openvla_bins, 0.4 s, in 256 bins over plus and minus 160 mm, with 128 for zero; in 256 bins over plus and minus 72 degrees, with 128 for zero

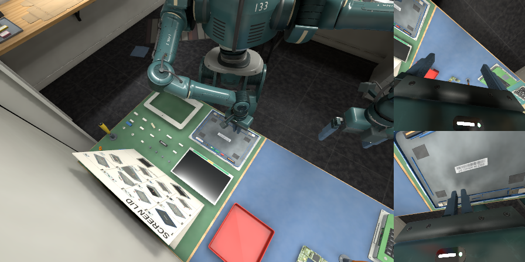R 187 -4 852, 11 51 85, -77 -50 40, 9. L 433 26 535, 4 47 88, 97 18 -14, 110. Base. Camera 802, -4 -47 -88

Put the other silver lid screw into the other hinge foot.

47 123 134 129 132 137 33 128 129 129 128 128 128 255 128 128 128
